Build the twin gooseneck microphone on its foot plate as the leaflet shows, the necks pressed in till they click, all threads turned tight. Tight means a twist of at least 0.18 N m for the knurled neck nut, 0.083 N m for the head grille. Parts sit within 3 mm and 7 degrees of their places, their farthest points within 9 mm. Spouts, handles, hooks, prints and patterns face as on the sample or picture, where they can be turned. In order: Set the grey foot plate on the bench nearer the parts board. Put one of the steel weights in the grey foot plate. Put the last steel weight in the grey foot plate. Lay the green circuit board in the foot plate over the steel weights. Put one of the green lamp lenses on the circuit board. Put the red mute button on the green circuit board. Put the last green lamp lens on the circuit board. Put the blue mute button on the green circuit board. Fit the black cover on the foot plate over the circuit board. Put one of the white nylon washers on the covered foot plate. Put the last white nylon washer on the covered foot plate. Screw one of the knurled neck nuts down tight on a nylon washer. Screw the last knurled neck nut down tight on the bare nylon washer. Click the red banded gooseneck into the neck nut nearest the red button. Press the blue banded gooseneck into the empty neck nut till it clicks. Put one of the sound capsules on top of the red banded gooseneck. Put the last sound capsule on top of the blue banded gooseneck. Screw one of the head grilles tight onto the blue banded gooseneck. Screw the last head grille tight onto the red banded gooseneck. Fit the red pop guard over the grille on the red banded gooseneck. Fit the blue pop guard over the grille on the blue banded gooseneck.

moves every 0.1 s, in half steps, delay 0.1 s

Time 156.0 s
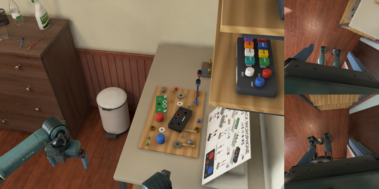C545 R498724332500600500600500491110e540684271 L419728388500600500600500491110e367688337

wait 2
B500501499
B501503497
B501505495
B502506493
B502507492
B502508491
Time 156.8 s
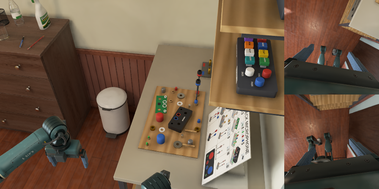C545 R497724331500600500599500489110e538684270 L419728389500600500599500489110e366688339

B503510489
B503511488
B504512486
B504513485
B504515483
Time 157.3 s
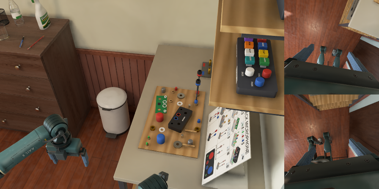C545 R495724330500600500599500485110e533684267 L420728391500600500599500485110e364688345

B504517482
B505518480
B506519479
B506520477
B506521476
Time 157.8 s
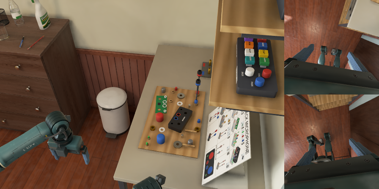C545 R491724329500600500597500478110e524684263 L420728395500600500597500478110e361688353

B507523475
B507524474
B508525472
B508526471
B508527470
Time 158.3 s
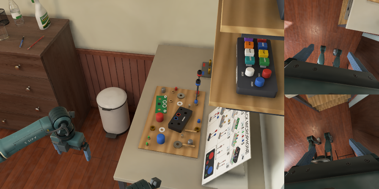C545 R485724327500600500595500468110e511684258 L422728400500600500595500468110e359688364

B508528468
B509529467
B509530466
B509531465
B510532464
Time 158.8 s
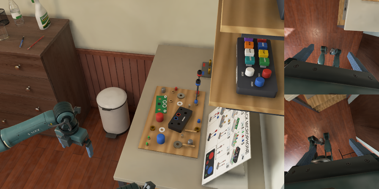C545 R479724326500600500590500457110e496684254 L424728406500600500590500457110e357688378

B510533463
B511534463
B511534462
B511535460
B511536459
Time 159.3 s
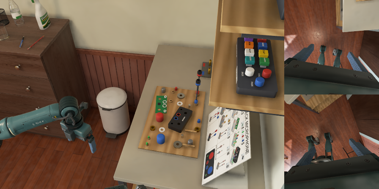C545 R470724326500600500584500445110e478684252 L428728413500600500584500445110e357688394

B511537459
B512537458
B512538457
B512539456
B512539456
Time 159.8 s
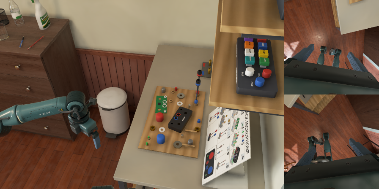C545 R462724327500600500574500433110e457684253 L433728419500600500574500433110e360688412

B513539456
B513540455
B513541454
B513541454
B513541454
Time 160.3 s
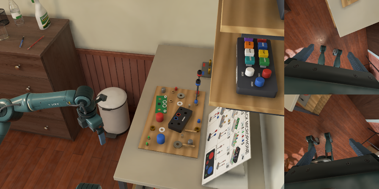C545 R452724329500600500562500421110e435684258 L439728425500600500562500421110e367688430

B513541454
B513541453
B513542453
B513542453
B513542453
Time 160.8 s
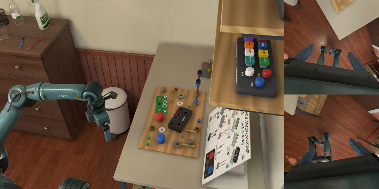C545 R443724334500600500547500412110e414684266 L447728430500600500547500412110e376688448

B513542452
B514542452
B514542453
B513542453
B513542453
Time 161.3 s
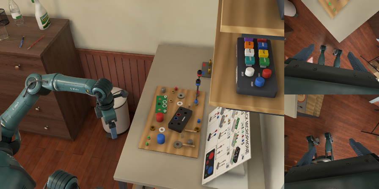C545 R435724340500600500531500405110e395684278 L455728434500600500531500405110e389688463

B513542453
B513541454
B513541454
B513541454
B513540454
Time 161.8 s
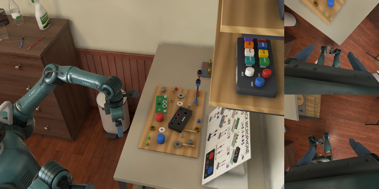C545 R428724347500600500514500401110e378684293 L464728436500600500514500401110e404688477

B513540455
B512540456
B512539456
B512538456
B512538457
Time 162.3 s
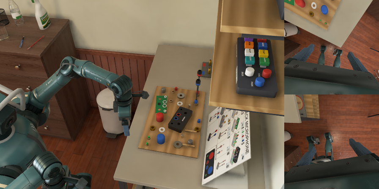C545 R422724354500600500498500400110e364684309 L473728437500600500498500400110e420688486

B512538458
B512537459
B511536460
B511535461
B510534461
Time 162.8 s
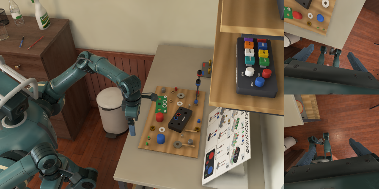C545 R419724362500600500483500402110e354684327 L481728436500600500483500402110e436688493

B510533462
B510533463
B510532464
B510531465
B509530466
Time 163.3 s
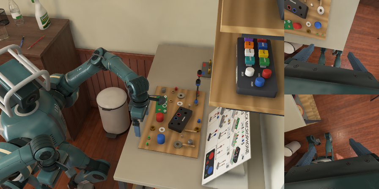C545 R416724370500600500469500405110e347684343 L488728434500600500469500405110e451688497

B509529467
B508528469
B508527470
B508526471
B508525472
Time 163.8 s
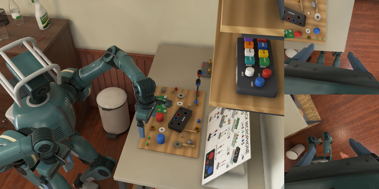C545 R415724377500600500458500409110e343684358 L494728432500600500458500409110e465688499

B507524474
B506523475
B506521476
B506520477
B506519479
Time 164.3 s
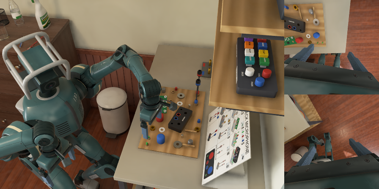C545 R414724382500600500450500413110e342684370 L498728430500600500450500413110e475688499

B505518481
B505516482
B504515483
B504513484
B503512486
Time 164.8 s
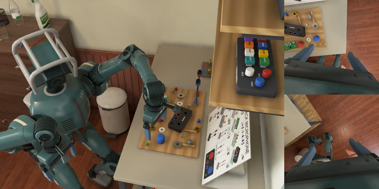C545 R414724386500600500444500417110e341684378 L502728428500600500444500417110e483688499

B503511488
B503510490
B503508491
B502507492
B501506493
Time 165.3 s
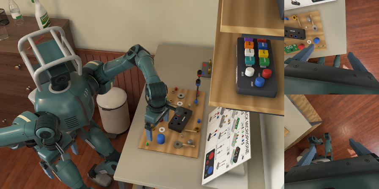C545 R415724388500600500441500419110e341684383 L504728427500600500441500419110e487688498

B501504495
B501503497
hold
hold
hold
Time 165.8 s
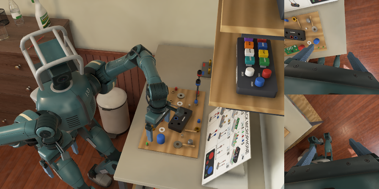C545 R415724389500600500440500420110e341684385 L504728426500600500440500420110e488688498

hold
hold
L506486511
L513472524500500500460
L529468554500500500460
L543476579500500500460
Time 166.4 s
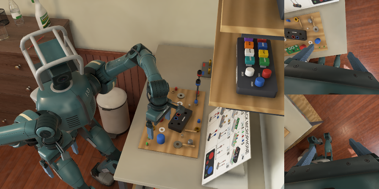C545 R415724389500600500440500420110e341684385 L506725430500600500440500420104e489686502

L550486594500500500460
L552492599500500500460e520498588
L552500601500500500460e518502588
L553504603500500500468e516508586
L554508601e516516580
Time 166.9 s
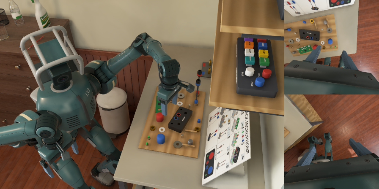C545 R415724389500600500440500420110e341684385 L519722455500600500440500420059e495687526

L553508600e513520575
L553510600e508522572
L553512600e506524568
L553514600e505526564
L553514600503498500500e502528561
